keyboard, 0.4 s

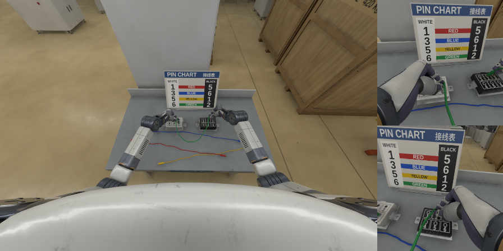R 141 656 486, -55 83 10, 18 0 98, 0, tips 13 39 125, 16 52 126, 7 44 68, -10 41 60, -22 40 55. L -72 657 457, 60 79 10, 16 0 -99, 0, tips 13 -39 126, 16 -54 126, 6 -44 68, -10 -41 60, -21 -40 54. Base. Head 0 58. Camera 750, 0 85 53, 100 0 0

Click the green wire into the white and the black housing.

R> d1 f2 w8 k2 l12 thumb 0 1 0 index 0 -2 -1 middle 0 0 -1 ring -1 1 -1 little 0 1 -1 L> a1 f2 w6 k2 j14 thumb 1 -1 0 index 1 1 0 middle 0 0 -1 ring 0 0 -1
